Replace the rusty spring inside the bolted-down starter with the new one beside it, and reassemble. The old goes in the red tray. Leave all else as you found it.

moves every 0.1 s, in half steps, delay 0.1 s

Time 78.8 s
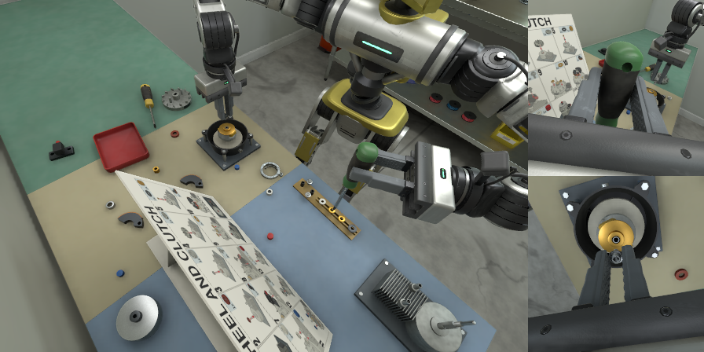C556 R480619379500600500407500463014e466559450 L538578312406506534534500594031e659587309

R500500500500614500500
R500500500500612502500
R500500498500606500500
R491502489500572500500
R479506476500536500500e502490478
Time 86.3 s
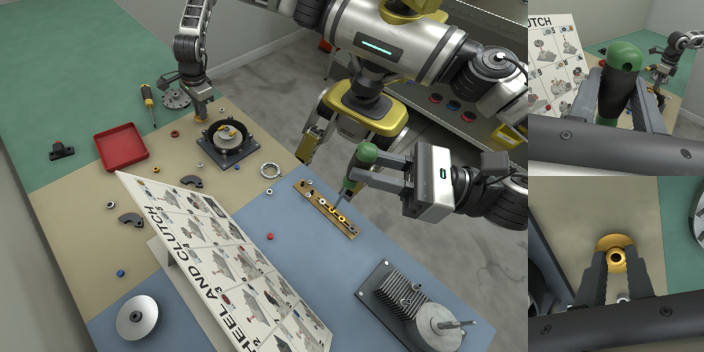C556 R458647405500600500436500577020e469575475 L538578312406506534534500594031e659587309

hold
R500502500500500500514
hold
hold
hold
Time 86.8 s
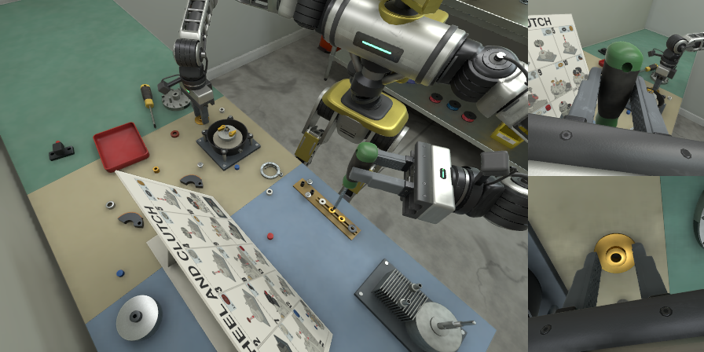C556 R458648405500600499436500577034e469575474 L538578312406506534534500594031e659587309

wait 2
R500484500
R500468500
R502442498
R506424495
R516424482
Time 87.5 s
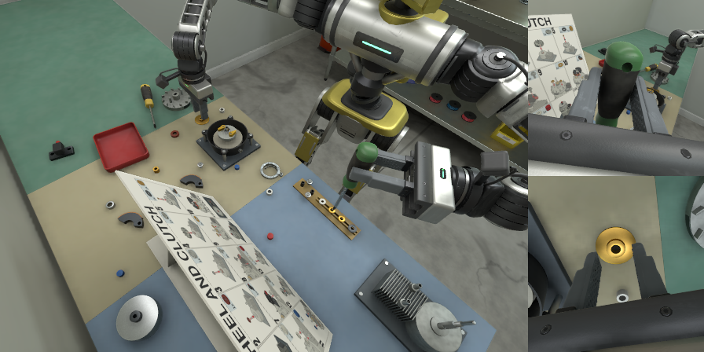C556 R458639405500600499436500577034e470573476 L538578312406506534534500594031e659587309

R531438465502500500505
R550458443
R567472425500500500518
R572482418e483462417
R570488422e489462413
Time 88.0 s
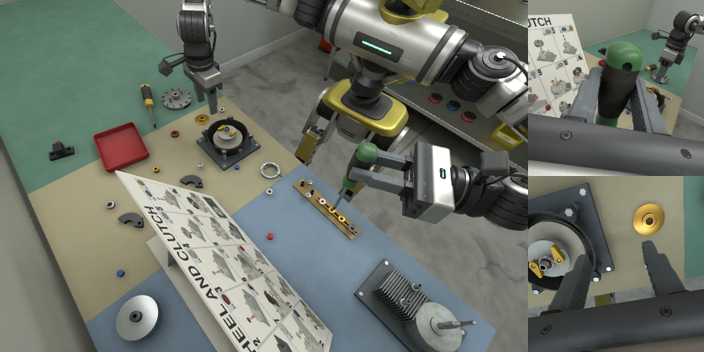C556 R470626391499600500436500577057e466566461 L538578312406506534534500594031e659587309

R556508438e494476424
R538530458500500498510
R518548478
R505550493
R500538500
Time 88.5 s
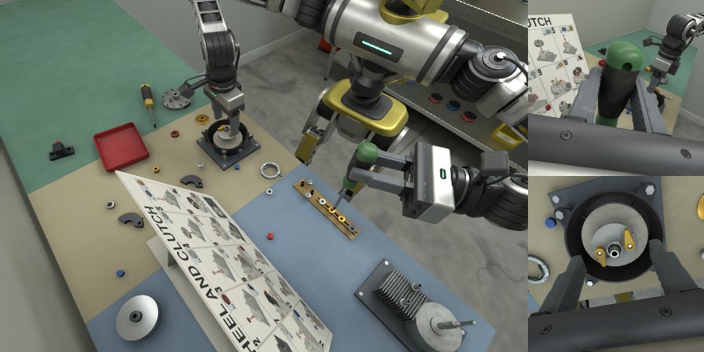C556 R481632379500600500436500577067e465564448 L538578312406506534534500594031e659587309

R500520500
R500508500
hold
hold
R498500500500500500496
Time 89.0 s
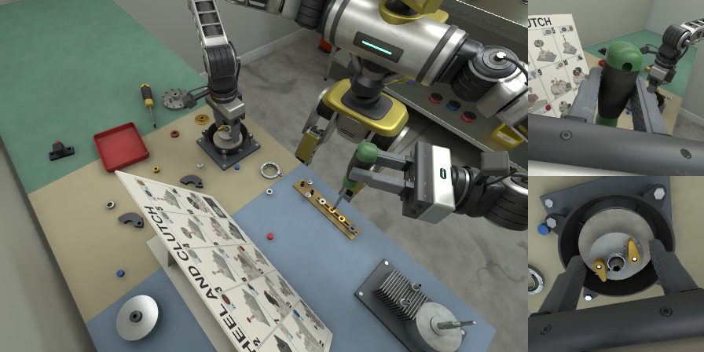C556 R481636379500600500436500577067e464566448 L538578312406506534534500594031e659587309

hold
R500500500500500500496
hold
R500500500500500500496
hold
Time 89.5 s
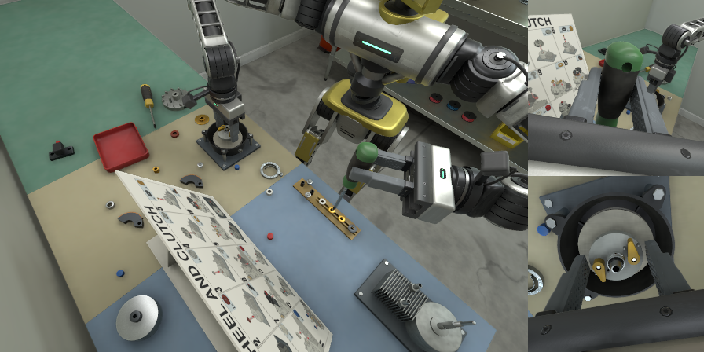C556 R480636379500600500436500577055e464566448 L538578312406506534534500594031e659587309

R500500500500500500496
hold
R500500500500500500496
hold
R500500500500500500496
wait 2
R500492500
R500482500
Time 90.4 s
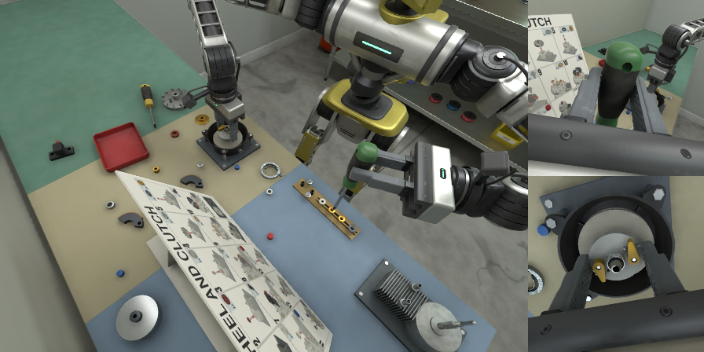C556 R480635379500600500436500577053e465565448 L538578312406506534534500594031e659587309

R498460500
R492442499
R471446491
R446464483
R419490478
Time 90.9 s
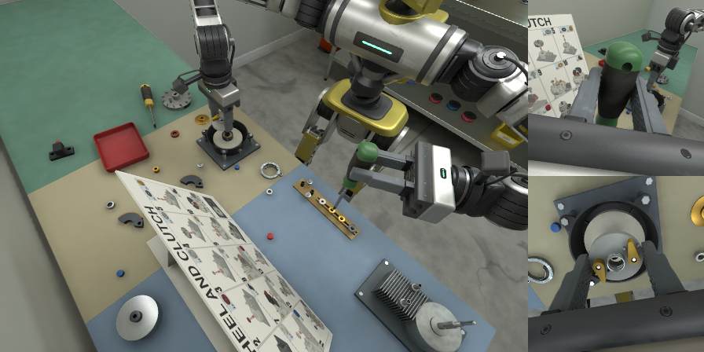C556 R474624377500600500436500577053e465562449 L538578312406506534534500594031e659587309

R403510474e499500474
R394520471e499506466
R396524470e498512460
R415538477
R438550482
